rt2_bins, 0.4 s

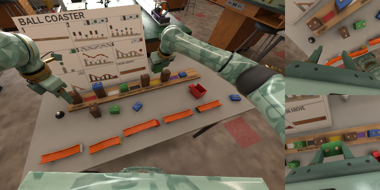R 630 -70 926, 34 13 -93, 39 -92 1, 50. L 399 329 959, 0 0 -100, -43 -90 0, 64. Base. Head 1 54. Camera 157 2 1320, 59 1 -81, 2 -100 0

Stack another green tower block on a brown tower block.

0 130 175 113 127 127 118 173 128 128 128 128 128 128 108 128 128 128 128 128
